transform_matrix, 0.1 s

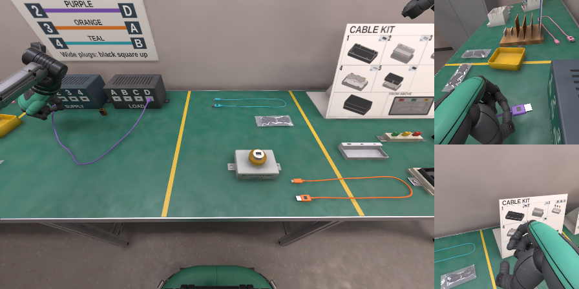R 550 -335 325, 26 33 -90, 78 -62 0, 11, tips 17 29 106, 17 65 107, 6 43 74, -10 40 66, -21 39 60. L 638 581 42, 33 19 -92, 50 -87 0, 0, tips 18 -39 107, 20 -49 108, 7 -45 63, -10 -43 55, -22 -42 51. Base. Head 0 35. Camera 192 0 388, 65 0 -76, 0 -100 0
right matrix: 0.567 0.781 0.263 0.550 0.705 -0.625 0.335 -0.335 0.426 -0.005 -0.905 0.325; gripper: 0.011; thumb: 0.017 0.029 0.106; index: 0.017 0.065 0.107; middle: 0.006 0.043 0.074; ring: -0.010 0.040 0.066; little: -0.021 0.039 0.060
left matrix: 0.799 0.501 0.331 0.638 0.462 -0.865 0.194 0.581 0.384 -0.002 -0.923 0.042; gripper: 0.000; thumb: 0.018 -0.039 0.107; index: 0.020 -0.049 0.108; middle: 0.007 -0.045 0.063; ring: -0.010 -0.043 0.055; little: -0.022 -0.042 0.051
base: 0.000 0.000 0.000
head: -0.001 0.618

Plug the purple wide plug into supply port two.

right thumb: 0.017 0.028 0.106; index: 0.017 0.065 0.108; little: -0.021 0.039 0.059
left matrix: 0.799 0.502 0.332 0.644 0.463 -0.865 0.194 0.581 0.384 -0.001 -0.923 0.043; thumb: 0.020 -0.058 0.094; index: 0.023 -0.032 0.093; ring: -0.010 -0.044 0.055; little: -0.021 -0.041 0.051
